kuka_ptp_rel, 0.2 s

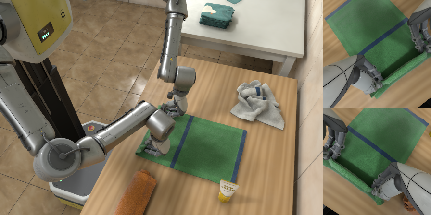R joints 46 37 -74 96 66 -76 69, 489 -110 39, -72 9 -68, 69 1 -73, 0, tips 17 43 135, 26 58 137, 9 57 135, -11 55 132. L joints 72 30 -108 91 86 -50 71, 500 68 38, -73 0 -69, -68 9 72, 0, tips 17 -42 134, 26 -58 136, 7 -56 136, -11 -55 132. Torso joints 863. Base. Camera 742 -630 990, -22 59 -78, 95 32 -3

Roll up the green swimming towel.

R: PTP_REL {A1 0.04, A2 0.19, A3 0.01, A4 0.43, A5 -0.82, A6 0.18, A7 0.38}
R: GRIP(21.4)
R: SET_thumb({thumb_x -3.4, thumb_y -26.8, thumb_z 6.5})
R: SET_index({index_x 2.4, index_y 20.0, index_z 2.2})
R: SET_middle({middle_x -0.4, middle_y 13.6, middle_z 1.9})
R: SET_ring({ring_x 0.0, ring_y 8.3, ring_z -0.3})
L: PTP_REL {A1 0.22, A2 0.25, A3 -0.16, A4 0.58, A5 -1.19, A6 0.36, A7 1.02}
L: GRIP(21.5)
L: SET_thumb({thumb_x -3.3, thumb_y 24.6, thumb_z 7.0})
L: SET_index({index_x 2.0, index_y -19.5, index_z 3.5})
L: SET_middle({middle_x 0.6, middle_y -13.1, middle_z 1.5})
L: SET_ring({ring_x 0.0, ring_y -7.8, ring_z -0.8})
